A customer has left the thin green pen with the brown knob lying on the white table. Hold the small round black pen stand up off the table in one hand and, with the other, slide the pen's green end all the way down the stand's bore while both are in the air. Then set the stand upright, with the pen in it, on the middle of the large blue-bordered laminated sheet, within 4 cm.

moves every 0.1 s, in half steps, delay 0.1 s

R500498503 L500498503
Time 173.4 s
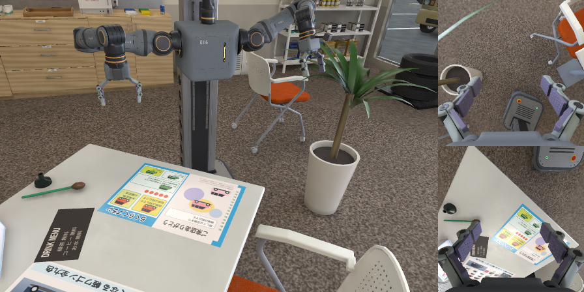C531 R418613497500600500594500533106e371575561 L601598554527590466426498433106e601546652

hold
L503496500497496503500
L507492496492490506500
L513486490485482510500
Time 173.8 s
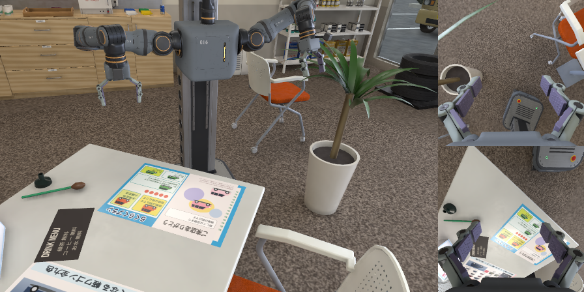C531 R418613497500600500594500533106e371573561 L601598553527590466427496432106e602546653

L518478484480474514500
L524472478475464520500
L529466473469456526500
L535462470465448533500
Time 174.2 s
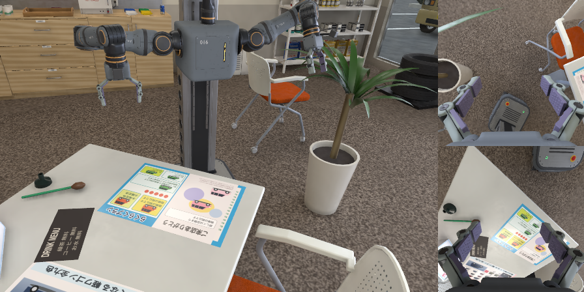C531 R419613497500600500594500533106e371573561 L604594550525588459441480421106e604552653

L540460467461440540500
L548458465458434549500
L553458462454428556500
L557458461452422564500
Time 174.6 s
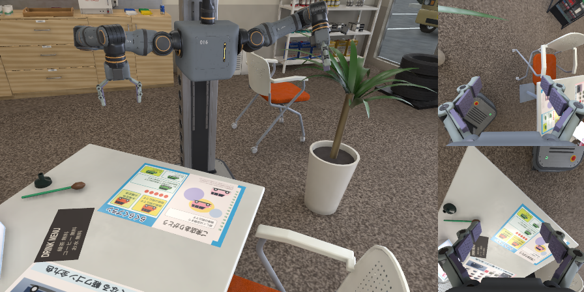C531 R418613497500600500594500533106e371573561 L613587543518582446487448416106e609561652

L560462461453418574500e535608464
L563470458455414584500e529604456
L563478455458414593500e523602447
L560486452461412601500e517604436
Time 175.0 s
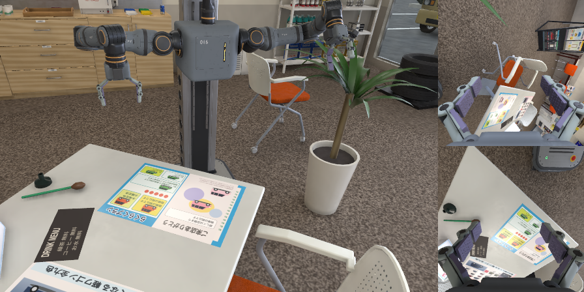C531 R419613497500600500594500533106e371573561 L621582537511575435543437435106e614579645

L556496448465412608500
L550506440469414615500
L540516433475416621500
L527526423482420628500
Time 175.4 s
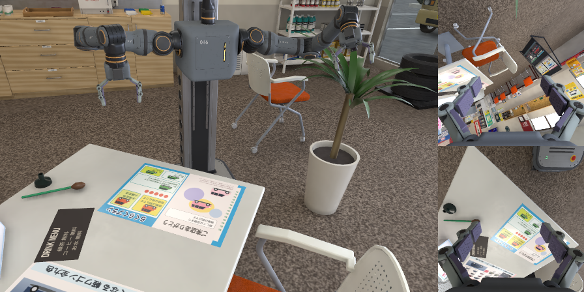C531 R419613497500600500594500533106e371573561 L630583527500566425594475478106e615595632

L511536414489426632500
L493542404498430634500
L474548397506436634500
L453548390515442631500
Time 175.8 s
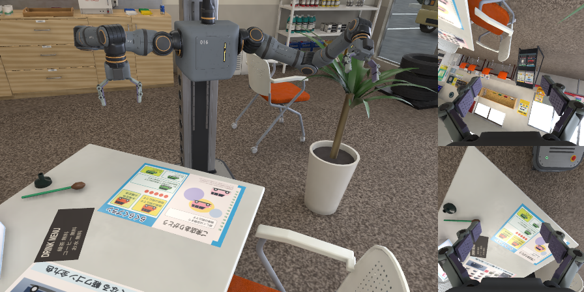C531 R419613497500600500594500533106e371573561 L630590510482557420581555521106e611607614

L433548385522448630500
L412546381529454625500
L392542379537460622500
L374538378544466615500
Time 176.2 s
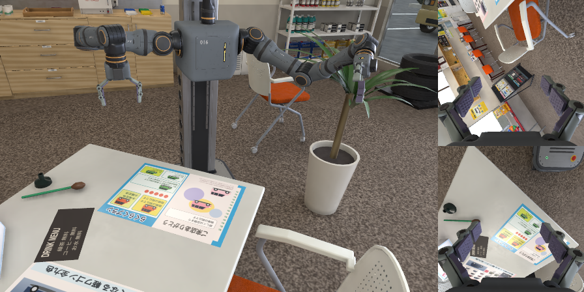C531 R419613497500600500594500533106e371573561 L619597494466552422528585545106e601613594

L355532382550474607500
L341526391554478597500
L332520404558484587500
L328514419561488575500
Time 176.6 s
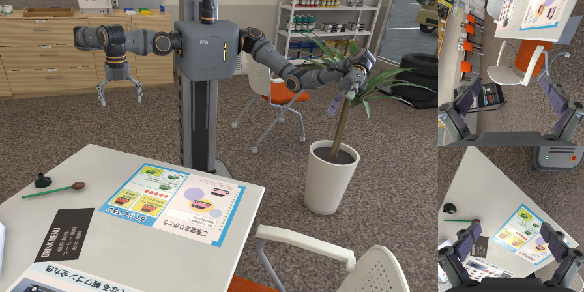C531 R419613497500600500594500533106e371573561 L595602475446549431474568569106e588612576

L331508433559492566500
L336502447556494554500
L349500460552496544500
L365496472547496535500
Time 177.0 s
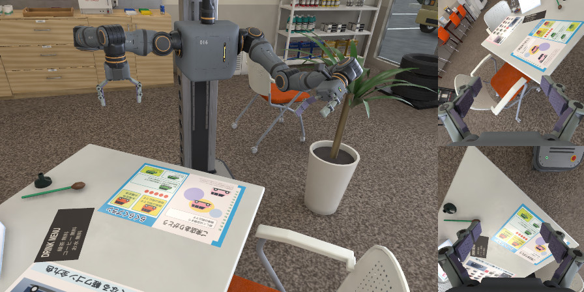C531 R418613497500600500594500533106e371573561 L568604465432548445454530584106e575607564

L387496482541498526500
L406496490534498519500
L429494495527500515500
L450496499519500510500
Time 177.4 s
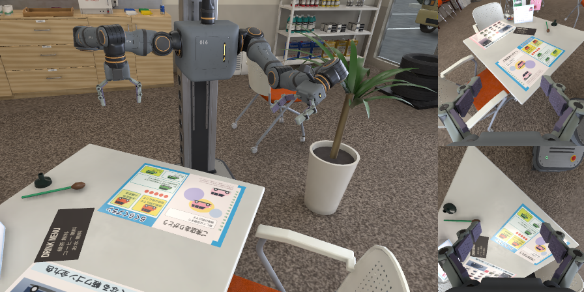C531 R418613497500600500594500533106e371573561 L551604462426550455451505587106e567603559

L473496502510500507500
L489498503
hold
hold
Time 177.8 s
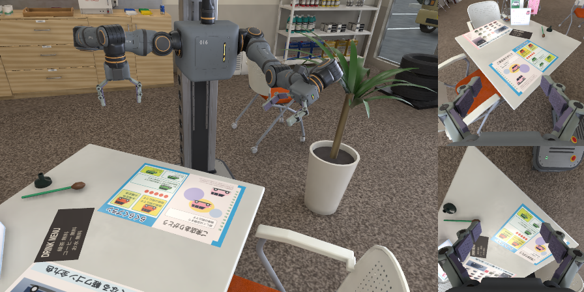C531 R419613497500600500594500533106e371573561 L547603462425550457451500587106e565602558

hold
hold
L501496504
L502496507
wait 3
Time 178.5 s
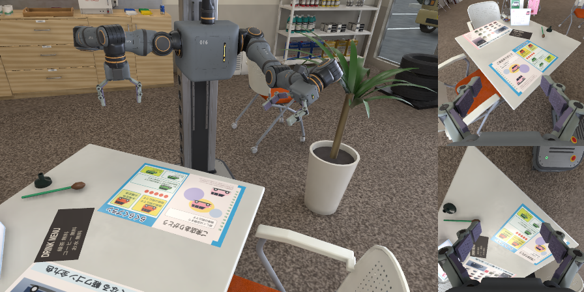C531 R419613497500600500594500533106e371573561 L547603462425550457451500587106e565603559

hold
R496500501497502500500
R490500487494508500500
R477502464487518499500e500532492
R461502434479532499500e501534493
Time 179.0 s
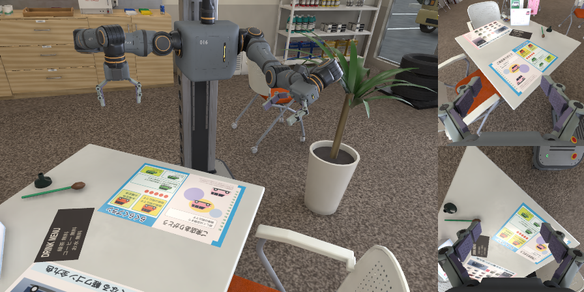C531 R417614494500600498595501530106e371576560 L547603462425550457451500587106e565603559

R443506409469544498500e505554483
R425510388463558498500e510570479
R407520374460570498500e515588476
R390530369459582499500
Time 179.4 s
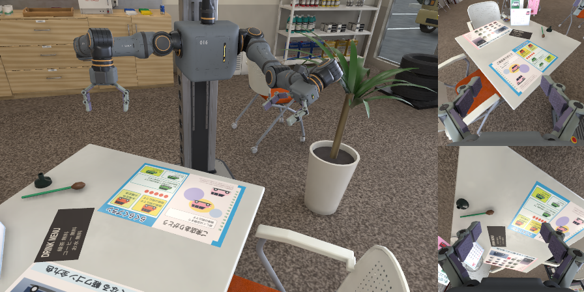C531 R407615478499598481600502502106e372585557 L547603462425550457451500587106e565603559

R378546373460590501500
R371562383463594503500
R372578399468596505500
R383594417472594509500
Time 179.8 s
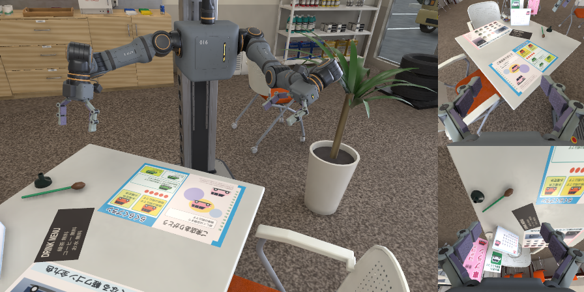C531 R386624458485593467588497453106e378601551 L547603462425550457451500587106e565603559

R400606437478588512500
R420612456485580516500
R444608471489570520500
R466600484493560521500
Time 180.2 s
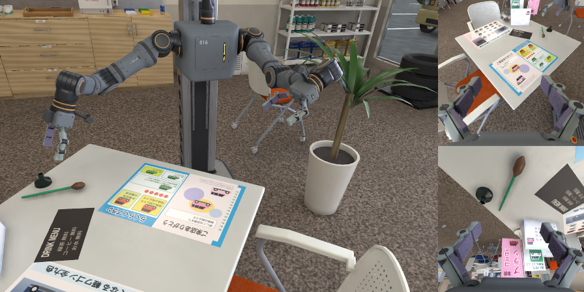C531 R371642449465589470558496419106e390614544 L547603462425550457451500587106e565603559

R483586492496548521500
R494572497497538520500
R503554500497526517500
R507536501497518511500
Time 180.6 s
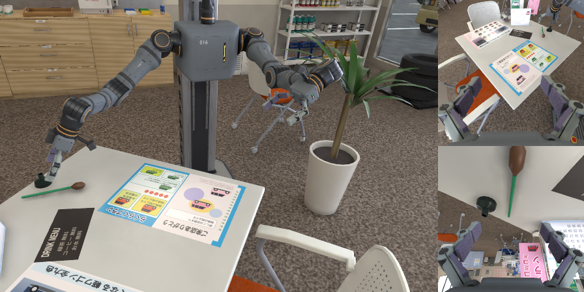C531 R369655447450584479538500407106e401621539 L547603462425550457451500587106e565603559

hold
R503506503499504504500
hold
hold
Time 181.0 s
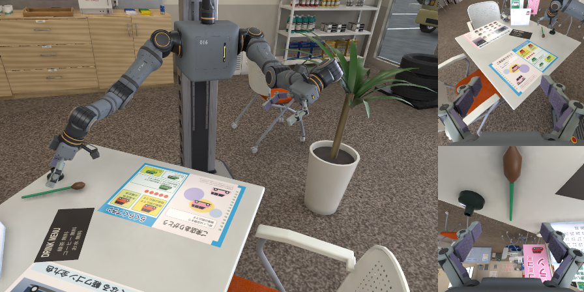C531 R370657447447582481534500406106e403623539 L547603462425550457451500587106e565603559

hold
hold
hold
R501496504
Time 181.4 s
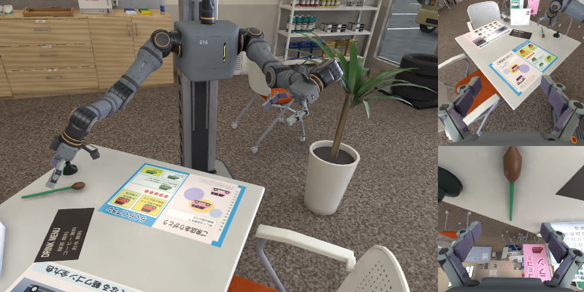C531 R370658447446582481534500406106e403623539 L547603462424550457451500587106e565603559

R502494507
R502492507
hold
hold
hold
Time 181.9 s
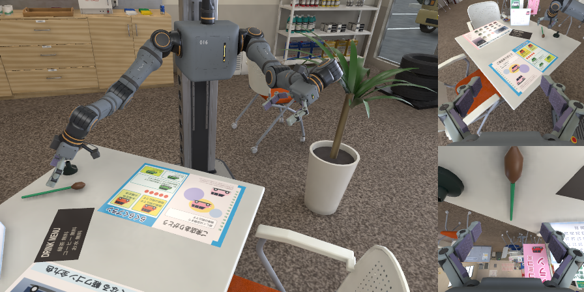C531 R370657448446582481534500406106e403623539 L547603462424550457451500587106e565603559

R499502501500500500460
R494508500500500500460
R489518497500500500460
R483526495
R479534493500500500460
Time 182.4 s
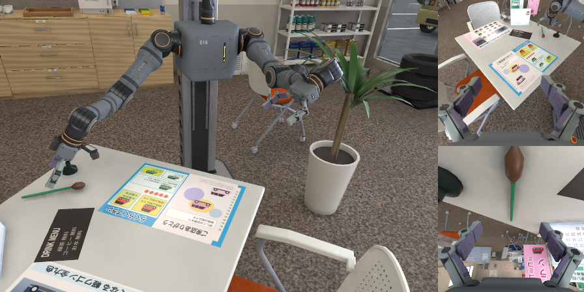C531 R369659447446582481534500406094e403623539 L547603462425550457451500587106e565603559

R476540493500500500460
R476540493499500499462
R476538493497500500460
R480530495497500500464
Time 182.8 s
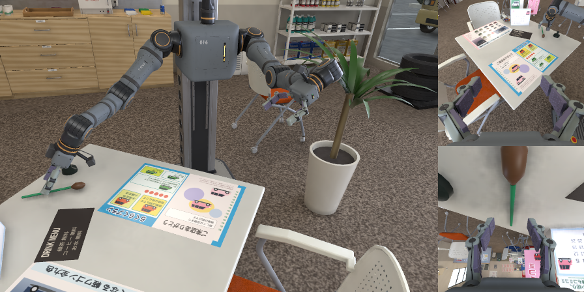C531 R365666445447583481534500406055e405622537 L547603462425550457451500587106e565603559

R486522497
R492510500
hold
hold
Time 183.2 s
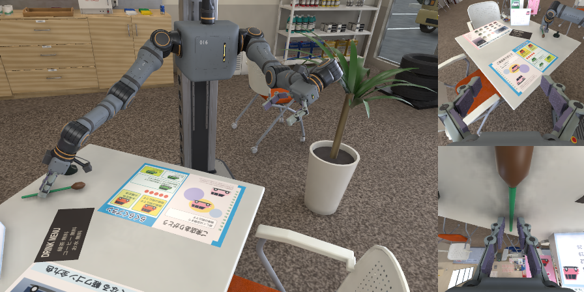C531 R362670444447582480534500406024e406622536 L547603462424550457451500587106e565603559

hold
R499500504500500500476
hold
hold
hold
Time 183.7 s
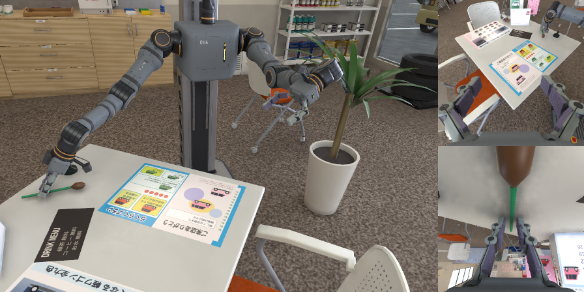C531 R362670445447582481534500406008e406622536 L547603462424550457451500587106e565603559

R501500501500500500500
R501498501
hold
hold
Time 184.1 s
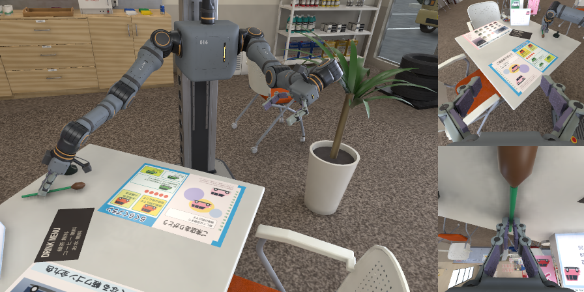C531 R362670445447582481534500406007e406621536 L547603462424550457451500587106e565603559

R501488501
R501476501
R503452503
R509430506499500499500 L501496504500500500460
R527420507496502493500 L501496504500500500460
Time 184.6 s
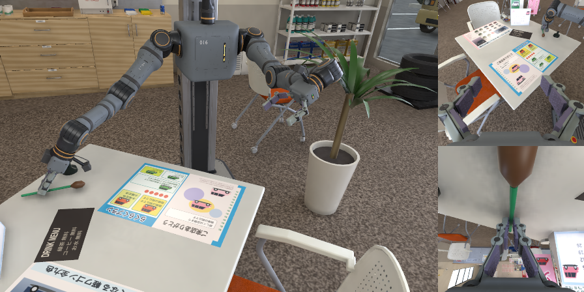C531 R362666444447582481534500406007e405621536 L547603462425550457451500587106e565603559

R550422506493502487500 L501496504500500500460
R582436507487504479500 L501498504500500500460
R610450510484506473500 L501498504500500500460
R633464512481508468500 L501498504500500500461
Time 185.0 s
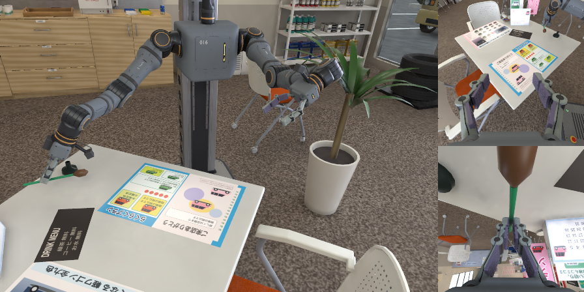C531 R373654445454585476532491406007e402621539 L547603462424550458451500587060e565603559

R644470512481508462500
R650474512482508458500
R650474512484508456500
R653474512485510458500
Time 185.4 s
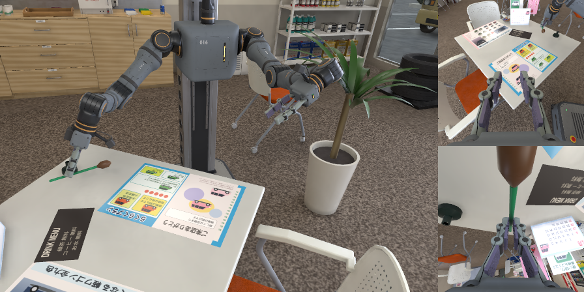C531 R393650446468590469526477406007e402624541 L547603462424550458451500587036e565602559

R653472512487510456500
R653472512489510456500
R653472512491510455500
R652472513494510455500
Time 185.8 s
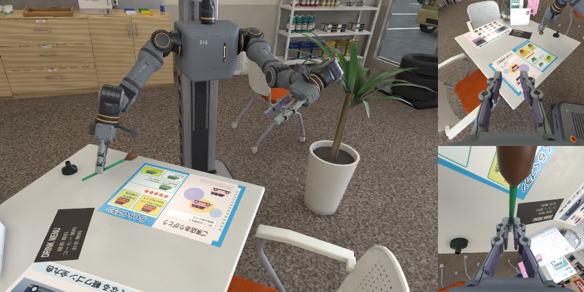C531 R420646448489592463512464407007e408628540 L547603462425550458451500587036e565603559

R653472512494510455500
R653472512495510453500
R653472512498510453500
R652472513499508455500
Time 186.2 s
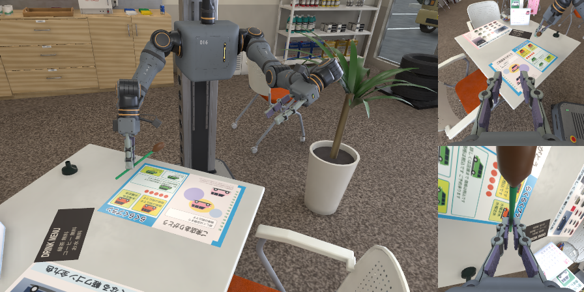C531 R441642449507592460499460408007e417631538 L547603462425550458451500587036e565603559

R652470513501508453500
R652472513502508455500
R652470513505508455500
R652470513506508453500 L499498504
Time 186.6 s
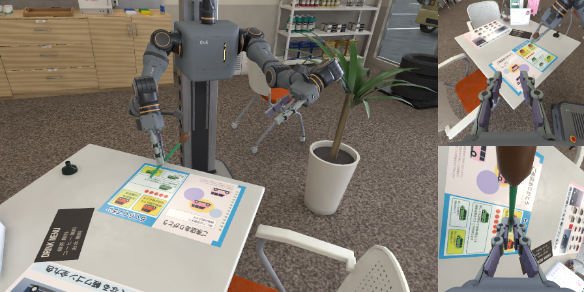C531 R465638450527587460485463408007e429634537 L547603462425550458451500587036e565603559

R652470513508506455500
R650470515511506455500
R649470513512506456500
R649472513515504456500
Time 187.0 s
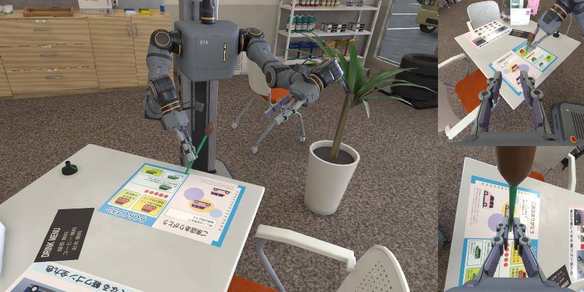C531 R489634452547580463473473408007e443634537 L547603462425550458451500587036e565603559

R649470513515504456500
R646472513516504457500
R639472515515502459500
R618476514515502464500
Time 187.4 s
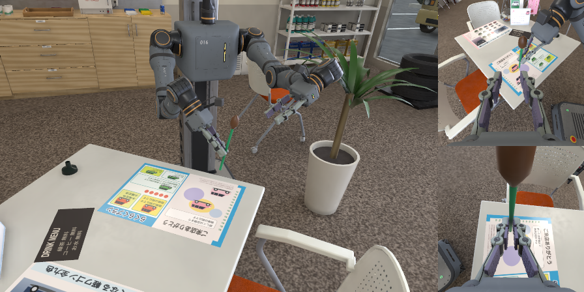C531 R513630453564570468466488407007e456632537 L547603462425550458451500587036e565603559

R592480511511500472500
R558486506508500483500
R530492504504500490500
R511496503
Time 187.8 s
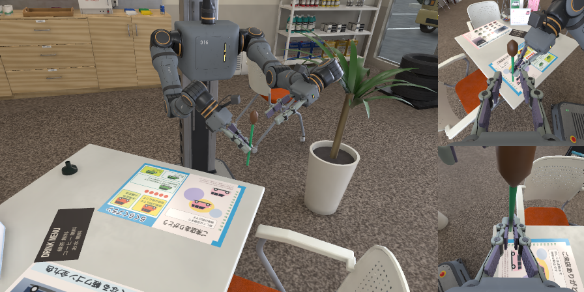C531 R528627455574562472465500406007e461630538 L547603462425550458451500587036e565603559

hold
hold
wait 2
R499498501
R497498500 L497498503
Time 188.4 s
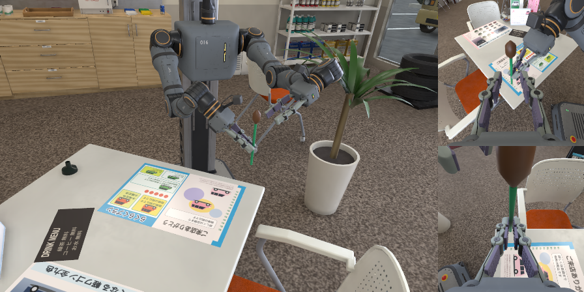C531 R529627455574561472465500406007e462631538 L547603462424550458451500587036e565603559

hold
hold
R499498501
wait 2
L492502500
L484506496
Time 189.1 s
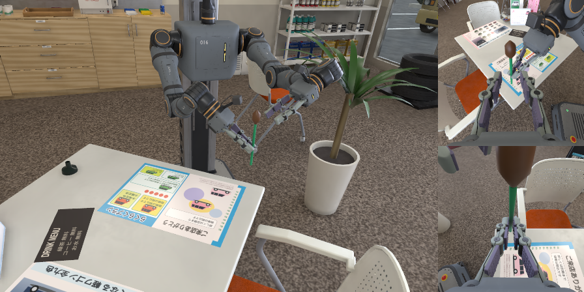C531 R528627454574561472465500406007e461631538 L547603462424550458451500587036e565603559

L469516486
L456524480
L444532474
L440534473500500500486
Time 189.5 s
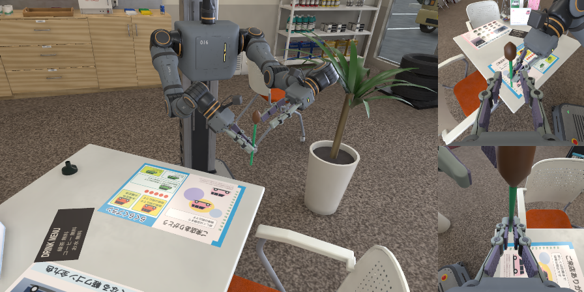C531 R528627454574561472465500406007e461631538 L541607459424550458451500587036e561603557

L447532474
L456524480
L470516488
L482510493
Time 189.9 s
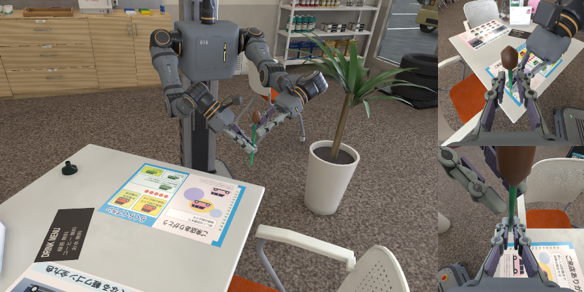C531 R528627454574561472465500406007e461631538 L533612454424550458451499587022e557601556

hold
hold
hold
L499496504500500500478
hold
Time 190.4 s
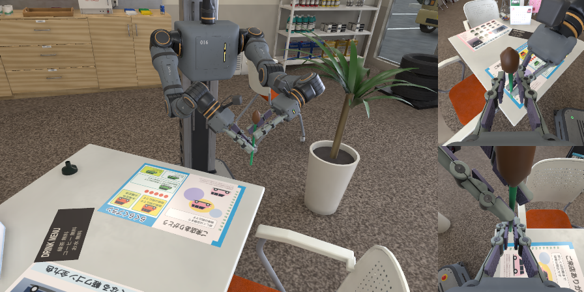C531 R528627454574561472465500406007e461631538 L532612454424550458451500587022e557601556

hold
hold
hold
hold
